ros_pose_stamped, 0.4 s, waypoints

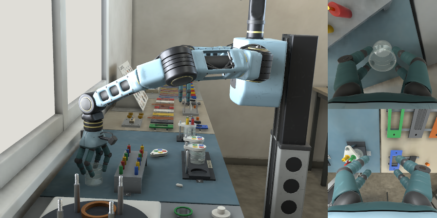R 320 -356 971, 0 0 -100, 9 -100 0, 55, tips 18 -35 131, 19 35 131, -19 36 131, -19 -35 131. L 565 317 850, 0 0 -100, 43 90 0, 39, tips 19 27 130, 19 -28 131, -19 -27 131, -19 27 131. Base. Camera 227 1422 1313, 10 -97 -22, -99 -11 3
right_pose: {position: {x: 0.3201, y: -0.3557, z: 0.9715}, orientation: {x: -0.999, y: -0.047, z: 0.000, w: 0.000}}
right_gripper: {position: 0.0546}
right_thumb: {thumb_x: 0.0182, thumb_y: -0.0354, thumb_z: 0.1312}
right_index: {index_x: 0.0186, index_y: 0.0354, index_z: 0.1306}
right_middle: {middle_x: -0.0186, middle_y: 0.0357, middle_z: 0.1310}
right_ring: {ring_x: -0.0186, ring_y: -0.0353, ring_z: 0.1309}
left_pose: {position: {x: 0.5655, y: 0.3171, z: 0.8502}, orientation: {x: -0.221, y: -0.975, z: -0.002, w: 0.002}}
left_gripper: {position: 0.0388}
left_thumb: {thumb_x: 0.0190, thumb_y: 0.0273, thumb_z: 0.1303}
left_index: {index_x: 0.0186, index_y: -0.0276, index_z: 0.1306}
left_middle: {middle_x: -0.0186, middle_y: -0.0270, middle_z: 0.1305}
left_ring: {ring_x: -0.0186, ring_y: 0.0270, ring_z: 0.1305}
base: {forward: 0.0000, left: 0.0000, turn_left: 0.000}

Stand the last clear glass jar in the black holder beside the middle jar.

right_pose: {position: {x: 0.3199, y: -0.3558, z: 0.9715}, orientation: {x: -0.999, y: -0.047, z: 0.000, w: 0.001}}
right_gripper: {position: 0.0548}
right_index: {index_x: 0.0186, index_y: 0.0357, index_z: 0.1307}
right_middle: {middle_x: -0.0186, middle_y: 0.0360, middle_z: 0.1310}
right_ring: {ring_x: -0.0186, ring_y: -0.0356, ring_z: 0.1309}
left_pose: {position: {x: 0.5653, y: 0.3169, z: 0.9420}, orientation: {x: -0.221, y: -0.975, z: -0.002, w: 0.002}}
left_gripper: {position: 0.0238}
left_thumb: {thumb_x: 0.0186, thumb_y: 0.0128, thumb_z: 0.1259}
left_index: {index_x: 0.0186, index_y: -0.0039, index_z: 0.1227}
left_middle: {middle_x: -0.0186, middle_y: -0.0047, middle_z: 0.1233}
left_ring: {ring_x: -0.0186, ring_y: 0.0045, ring_z: 0.1231}
base: {forward: -0.0002, left: 0.0000, turn_left: 0.000}
